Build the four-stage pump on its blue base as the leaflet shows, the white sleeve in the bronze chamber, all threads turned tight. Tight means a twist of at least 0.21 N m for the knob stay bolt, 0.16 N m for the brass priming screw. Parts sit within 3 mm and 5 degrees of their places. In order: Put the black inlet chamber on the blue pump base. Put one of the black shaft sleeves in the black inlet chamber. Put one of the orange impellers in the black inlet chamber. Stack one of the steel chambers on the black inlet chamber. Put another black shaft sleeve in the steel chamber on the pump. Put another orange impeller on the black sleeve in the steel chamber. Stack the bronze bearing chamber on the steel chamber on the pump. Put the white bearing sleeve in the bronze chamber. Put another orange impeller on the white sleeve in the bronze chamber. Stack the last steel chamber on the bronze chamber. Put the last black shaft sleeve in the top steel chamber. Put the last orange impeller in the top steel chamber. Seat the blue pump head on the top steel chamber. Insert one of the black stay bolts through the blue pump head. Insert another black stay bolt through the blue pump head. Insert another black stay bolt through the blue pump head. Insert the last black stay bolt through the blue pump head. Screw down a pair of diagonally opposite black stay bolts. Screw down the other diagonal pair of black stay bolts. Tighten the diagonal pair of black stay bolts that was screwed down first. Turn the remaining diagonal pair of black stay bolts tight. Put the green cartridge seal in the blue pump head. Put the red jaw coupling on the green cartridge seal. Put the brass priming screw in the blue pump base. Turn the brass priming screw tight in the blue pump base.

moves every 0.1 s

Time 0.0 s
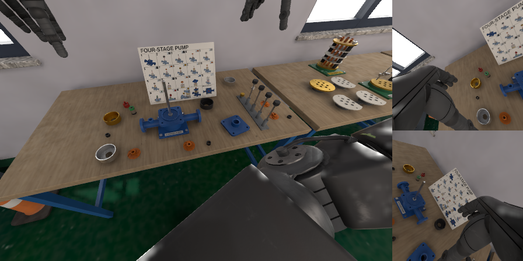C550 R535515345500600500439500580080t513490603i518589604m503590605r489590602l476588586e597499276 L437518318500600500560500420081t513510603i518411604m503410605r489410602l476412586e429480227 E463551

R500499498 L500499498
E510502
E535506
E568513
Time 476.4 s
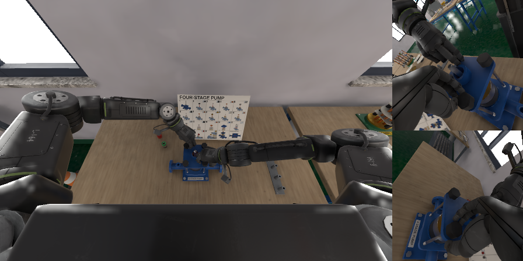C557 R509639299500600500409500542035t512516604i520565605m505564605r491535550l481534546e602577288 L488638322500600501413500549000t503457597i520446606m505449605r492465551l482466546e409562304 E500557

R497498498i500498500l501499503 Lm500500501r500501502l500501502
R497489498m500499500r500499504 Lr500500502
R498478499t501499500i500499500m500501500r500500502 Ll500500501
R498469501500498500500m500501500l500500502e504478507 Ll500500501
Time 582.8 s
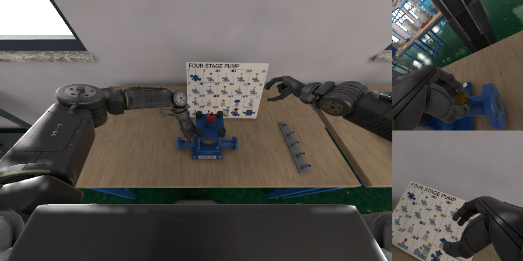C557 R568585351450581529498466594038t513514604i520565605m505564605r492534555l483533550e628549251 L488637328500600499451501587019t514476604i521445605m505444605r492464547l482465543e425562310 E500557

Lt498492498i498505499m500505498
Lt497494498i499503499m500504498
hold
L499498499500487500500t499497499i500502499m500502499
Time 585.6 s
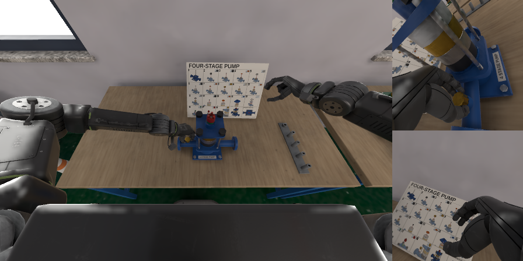C557 R569585351450581529498466594038t513514604i520565605m505564605r492534555l483533550e628549251 L488637327499600499412499453020t513476604i520444606m505443606r492466555l482467550e402562299 E500557

L499497500500538498500t502484494i499511496m500512495l501500498e528443525
L498497501501533499500t502486495i499509497m500510496l501500498e518471514
L498497502501537500500r500500498l501500498
L499497501501546500500t499490497i499507498m500508497r500500498l500500498
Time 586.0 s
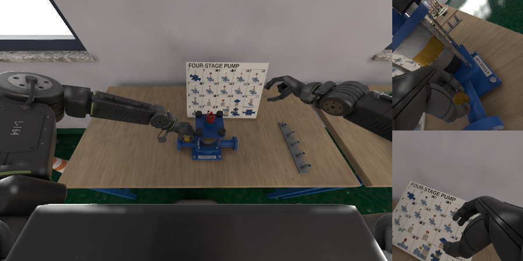C557 R568584351449581529499466594038t513514604i520565605m505564605r492534555l483533550e627549251 L487637328499600500400499493018t517475603i520444605m504445605r492466552l483467547e407550304 E500557

L499497499499556499500t496487496i498509498m500508497r500500498l500500498
L499497499499563498500t494488496r500500498l500500498
L500497498499566498500t493488496i499510497r500500498e539522515
L500497498499567499500t492490497i499511497r500500498l500499498e549509519
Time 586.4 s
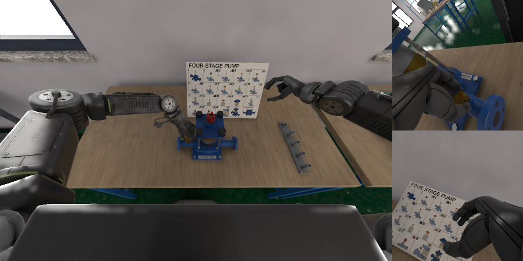C557 R568585351450581529499466594038t513514604i520565605m505564605r492534555l483533550e628549251 L488637328500600500419500559017t518474603i520443605m504445605r492466550l483467545e413562305 E500557

L500497498499558500500t491493498i499509498m502506498r500499498
L499497499500538500500t490491497m502507497
L500498501500518500500i499505498l500499499
Lt489491497i500503499m500506498r499499499
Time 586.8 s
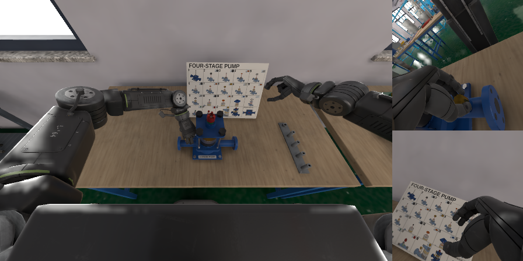C557 R569585351450581529499466594038t513514604i520565605m505564605r492534555l483533550e628549252 L488637328500600499451501587016t519474604i519447605m505445605r492465548l482466543e424564310 E500557

Lt489493497i500502499
Ll500499499
L501498501501498500500t494495498m500505498
L500499500501482501500t499497499i500501500m500502499e486497496
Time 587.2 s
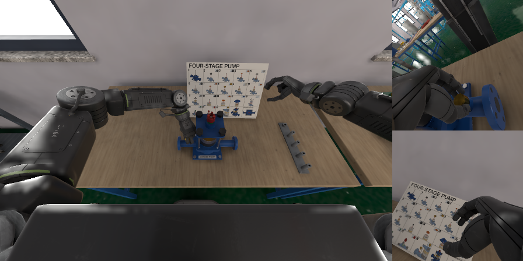C557 R569585351450581529499466594038t513514604i520565605m505564605r492534555l483533550e628549252 L488637328500600499450501587019t516476604i520446605m505444606r491465547l482465543e425564310 E500557

L500499500501461501500t503499500i500501500m500500499l500501501
L500499500501445501500t503499500i500499500m500499500e458491485
L499500499501437500500t502500500i499499500m500499500
L498499499500436499500t502501500i499499500m500498500e463479486
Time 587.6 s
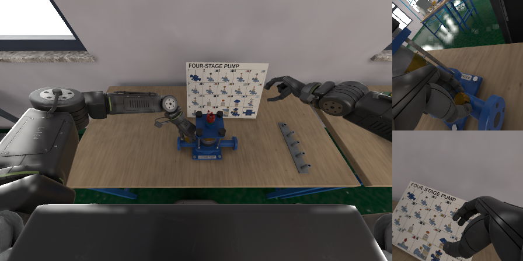C557 R568585351450581529498466594038t513514604i520565605m505564605r492534555l483533550e628549252 L488637328498600500410499544022t518477604i520443605m505442606r491464547l481466543e414561306 E500557

L498499499501437499500t500504500i499496500m500495500r500501501
L499499499501446498500t497506501i500494500m500494500r500501504l501501503
L499498499501457498500t496505501i500494500m500496500r500501503e504459505
Re500499502 L501497496499468497500t496504500m500499500r500501506e501480501
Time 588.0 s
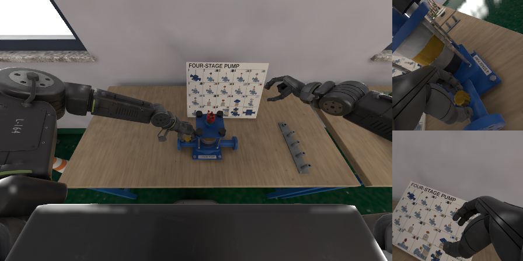C557 R568585351450581529499466594038t513514604i520565605m505564605r492534555l483533550e628549252 L487637329499600501401499485033t516482605i520437605m505437605r491466551l482467546e409549305 E500557

L501498495499473498500t497502500i500499500l501501502e487510492
L501499495499472498500t498495500i500503500m500503500r500500504l500500504e476537483
L499500498500461500500i500509500m500508500e474554477
L498499501501452500500i500511500m500508500
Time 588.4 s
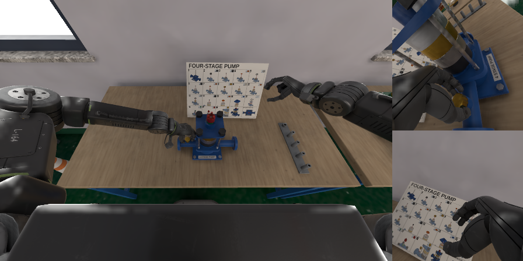C557 R568585351450581529498466594038t513514604i520565605m505564605r492534555l483533550e628549252 L488637327500600498413499451026t513479605i520441606m505441606r491466555l482467550e404556301 E500557

L498498502502460500500t499495500i500506500
Lt499495500i500503500m500500499
L498499501502492499500t500499499i499503499m500503498
L498500500501502499500t501488496i499508498m500508497r500500499l500500499
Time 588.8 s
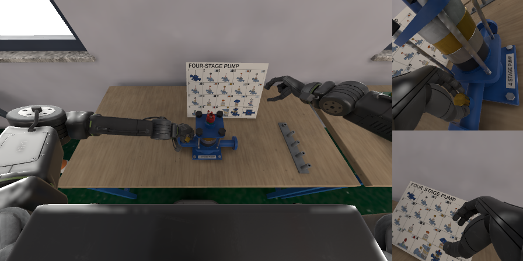C557 R568585351450581529499466594038t513514604i520565605m505564605r492534555l483533550e628549252 L488636328500600500429500429021t513477605i520444606m505442605r491466555l482467550e401567297 E500557

L498500500500511500500t502478491i498514495m499513495r500500497l501500498
L498499500500521500500t503470487i497518494m499516494
L499499499500527500500t503470486i497518493l501500498
L499499499500530500500t502471487m500515494r500500498l501500498e510464515
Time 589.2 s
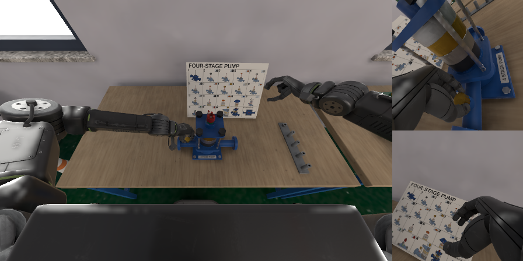C557 R568585351450581529499466594038t513514604i520565605m505564605r492534555l483533550e628549252 L488637328500600500415500447017t516475604i521445606m504445605r491466553l482467548e401563298 E500557

L499499499500530500500t500472487m501514494r500500498
L498499499500530500500t497474489i496517494m501513495r500500498l500500498e521463518
L498499500500530500500t496476490i496515495m501512495r500500498l500500498e516478512
L498499500500528500500t494478491i496514495m501511495r500500498
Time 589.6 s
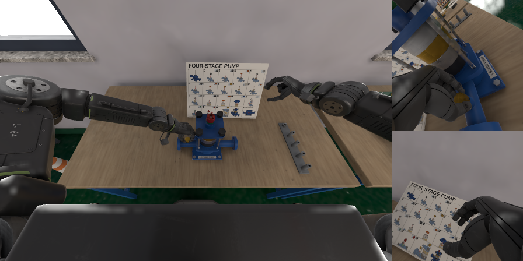C557 R568585351450581529499466594038t513514604i520565605m505564605r492534555l483533550e628549251 L487637328500600499402500479016t520474604i520445606m504445605r492466550l482467545e406552303 E500557

L499499500501521499500t492480492m501510496r500499498l500500498
L499499499500512499500t489482493r500499498
Li499514495m500509497l500499499
Lt488482493l500499499
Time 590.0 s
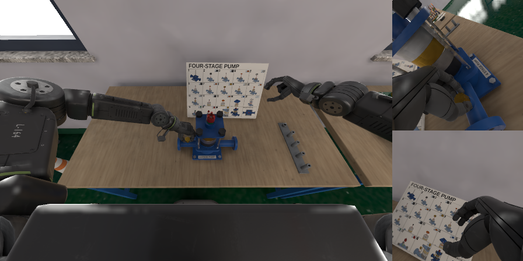C557 R568585351450581529499466594038t513514604i520565605m505564605r492534555l483533550e628549252 L488637328501600500400501492016t520474604i520445605m505445605r492465548l482466544e407553304 E500557

Lt487482493m500508497r500499499
Lt487482493i498512496l500499499
Lt495491497i499506498m501504498
Lt501500500i500499500m500501500r500501501l500500501
Lt501501500i500498500m500499500r500501501l500501501
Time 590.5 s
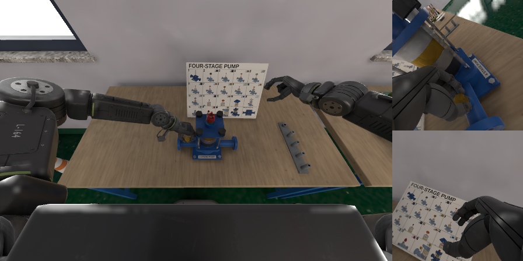C557 R568585351450581529499466594038t513514604i520565605m505564605r492534555l483533550e628549252 L488637328501600500400501493017t520475604i521445605m505444605r492465547l482465543e407553304 E500557

Lt500502500i500498500
Lt499502500i499498500m500498500
L499499499t499503500i499498500m500498500
Lt497507500i499494500m500493500r500500502l500500501
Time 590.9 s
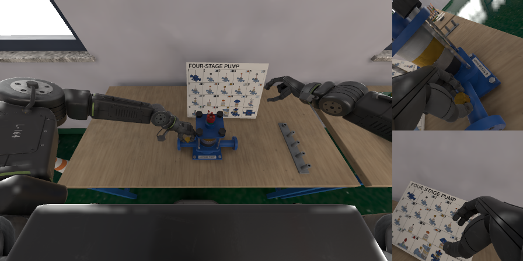C557 R568585351450581529499466594038t513514604i520565605m505564605r492534555l483533550e628549252 L488637328501600500400501493023t520477604i520442605m505442605r492465548l481466544e407553303 E500557

Lt495507501m500495500r500500503l500500503
Lt494505501i500496500
Li500499500m501500500l501502503
L499500499500493500500r500500502l501501503
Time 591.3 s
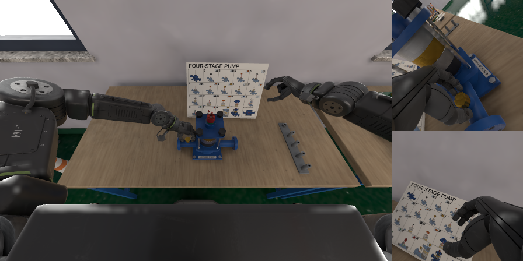C557 R568585351450581529499466594038t513514604i520565605m505564605r492534555l483533550e628549252 L488637328501600499400500493034t514484605i520437605m505437605r492465551l481467547e407553303 E500557

L499500498500482501500t499500500e499494500
L500500497500471500500e489512492
L500499497500462500500r500500502l500500501
L500499498501453500500t499500500l500500501
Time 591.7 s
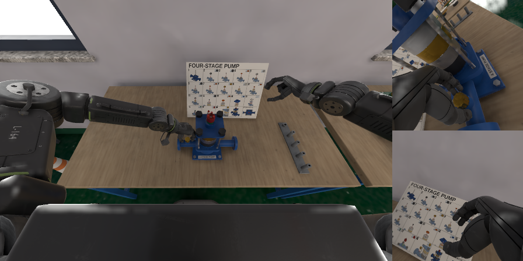C557 R568585351450581529499466594038t513514604i520565605m505564605r492534555l483533550e628549252 L488637327500600498406499467034t513484605i520437605m506438605r492466553l482467549e404556301 E500557

L498491501502457499500
L498479503502471499500i500501500r500500501
L492468505502484497500t500505500i500495500m500495500
L483463506501490495500t500506500m500494500r500501501
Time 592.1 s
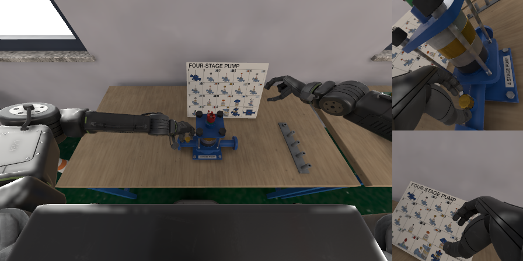C557 R569584351450581529499466594038t513514604i520565605m505564605r492534555l483533550e628549252 L487631328501600500425501434035t513484605i520437606m506437605r492466555l482467550e399564296 E500557

L469461510502489491500
L457459513502486488500
L450458516502483485500
L447458516502482484500
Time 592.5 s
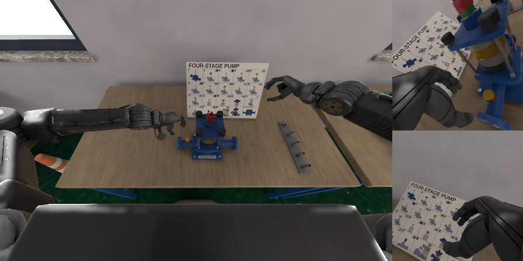C557 R568585351450581529498466594038t513514604i520565605m505564605r492534555l483533550e628549252 L476618332513599503436511424045t513489605i520432605m506432605r492466555l482467550e387559285 E500557

L447458517502482484500
L447457517503482485500
L447457518503482485500
L447458517502481484500
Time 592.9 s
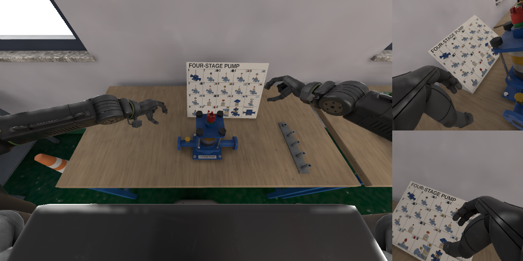C557 R569584351450581529499466594038t513514604i520565605m505564605r492534555l483533550e628549252 L459604338529595510456523413045t513489605i520432605m506432605r492466555l482467550e377554269 E500557

L447458517502481484500
L447458517502481484500
L449459516503482485500
L451460516503483486500
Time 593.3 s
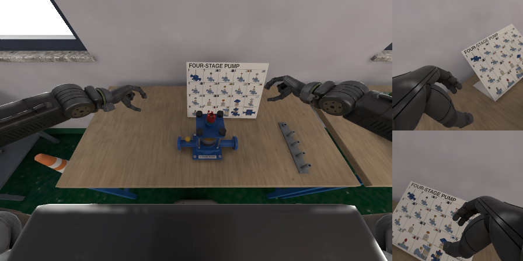C557 R569584351450581529498466594038t513514604i520565605m505564605r492534555l483533550e628549252 L442590345542588520481531407045t513490605i520432605m506432605r492466555l482467550e372550256 E500557

L457465513502485488500
L465471511502488490500
L477481507501491493500
L487489503501495496500
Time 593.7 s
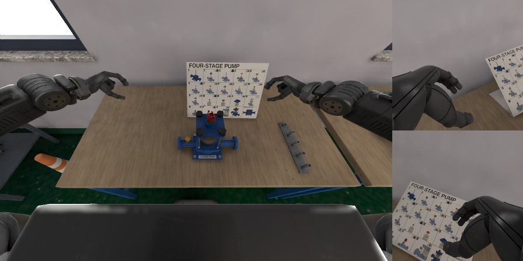C557 R569584351450581529498466594038t513514604i520565605m505564605r492534555l483533550e628549252 L430579349549582529499534406045t513490605i520432605m506432605r492466555l482467550e371548249 E500557

hold
hold
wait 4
L501500499
hold
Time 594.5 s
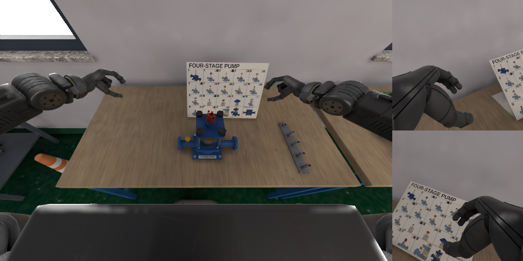C557 R569584351450581529498466594038t513514604i520565605m505564605r492534555l483533550e628549252 L428579349550581531501534406045t513490605i520432605m506432605r492466555l482467550e371548248 E500557

hold
hold
hold
hold
